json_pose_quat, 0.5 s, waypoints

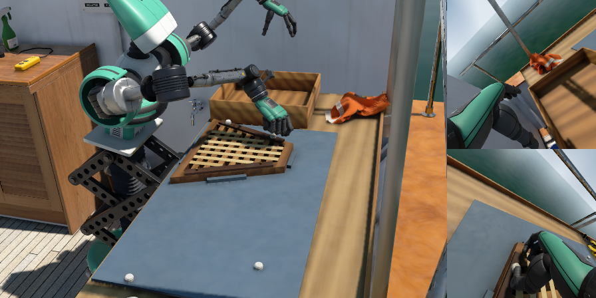R 575 -29 905, 0 0 -100, 93 -37 0, 18, tips 19 23 109, 17 68 108, 7 44 74, -10 40 66, -21 39 59. L 462 473 1101, 0 0 -100, -100 0 0, 96, tips 15 12 123, 21 -106 124, 4 -106 125, -12 -107 122, -28 -104 102. Base. Camera 923 -1483 1677, -31 82 -48, 95 32 -6
{"right": {"position": [0.575, -0.029, 0.905], "rotation": [0.002, -0.828, -0.560, 0.000], "gripper": 0.018, "thumb": [0.019, 0.023, 0.109], "index": [0.017, 0.068, 0.108], "middle": [0.007, 0.044, 0.074], "ring": [-0.010, 0.040, 0.066], "little": [-0.021, 0.039, 0.059]}, "left": {"position": [0.462, 0.473, 1.101], "rotation": [0.002, 0.707, -0.707, 0.000], "gripper": 0.096, "thumb": [0.015, 0.012, 0.123], "index": [0.021, -0.106, 0.124], "middle": [0.004, -0.106, 0.125], "ring": [-0.012, -0.107, 0.122], "little": [-0.028, -0.104, 0.102]}, "base": [0.000, 0.000, 0.000]}

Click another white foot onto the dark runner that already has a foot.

{"right": {"position": [0.561, -0.024, 0.891], "rotation": [0.001, -0.828, -0.560, -0.001], "gripper": 0.016, "thumb": [0.017, 0.025, 0.107], "middle": [0.007, 0.044, 0.073], "ring": [-0.010, 0.041, 0.065]}}
